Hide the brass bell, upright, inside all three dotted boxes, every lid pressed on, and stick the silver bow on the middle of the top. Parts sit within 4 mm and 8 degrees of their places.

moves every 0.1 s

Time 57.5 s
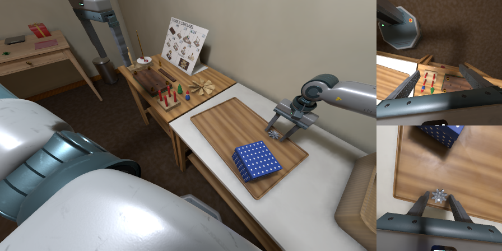C553 R602629331500600500438500579064e643544257 L428558369500600500414500551128e367505311

hold
R500500499500500500480
hold
hold
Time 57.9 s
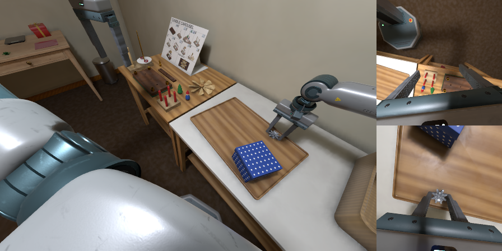C553 R602629331500600500439500579050e643544257 L428558369500600500414500551128e367505312

hold
R500498499
R498490497500500500490
R495480494
R485468485
R476460475
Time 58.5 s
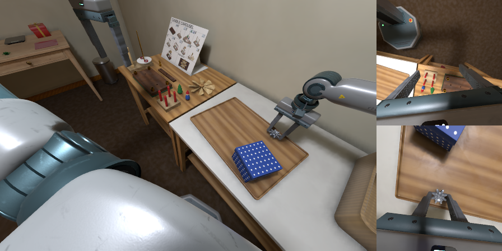C553 R601625329500600500438500579049e643542256 L428558369500600500414500551128e367505311

R468456468e502471490
R464456463e500471492
R460459460e499472493
R457465457499499501500e497476496
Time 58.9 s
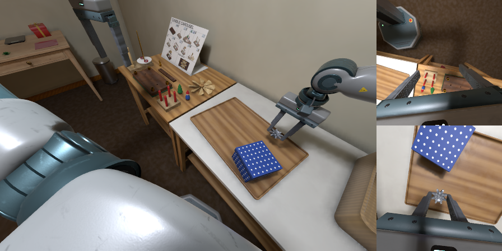C553 R590611319500600501439500579049e643533253 L428558369500600500414500551128e367505312

R453475454e496478498
R451485452
R450493451
R452498453
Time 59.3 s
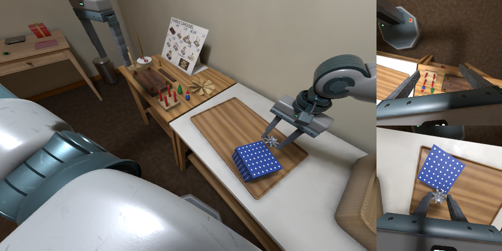C553 R575605305500600501438500578049e642526253 L428558369500600500414500551128e367505312

R459502460
R469505469
R481505480
hold
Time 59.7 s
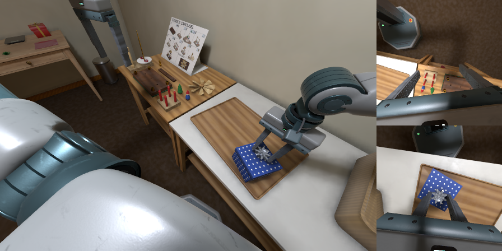C553 R564606295500600500438500578049e639525257 L428558369500600500414500551128e367505312

hold
R499500498500499500500
hold
hold
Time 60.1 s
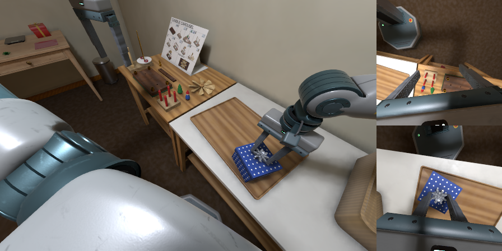C553 R563606294500600500437500578049e639525258 L428558369500600500414500551128e367505312

R500503499
R500506499
R500508499
R500507499e498502503
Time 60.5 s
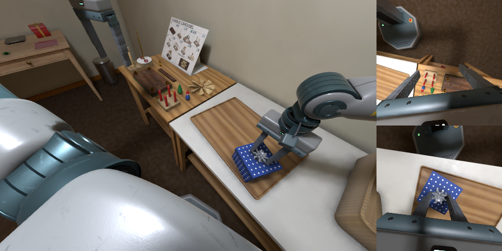C553 R563608294500600500437500578049e639526258 L428558369500600500414500551128e367505312

R500505499
R501503499500500500515
hold
hold
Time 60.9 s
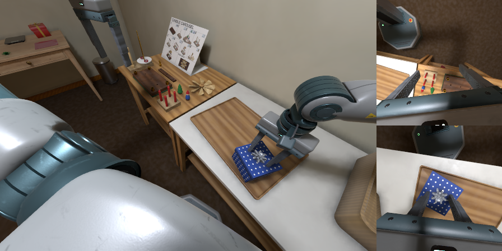C553 R563609294500600500437500578064e639526258 L428558369500600500414500551128e367505312

hold
R500499499
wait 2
R500490499
R500483499
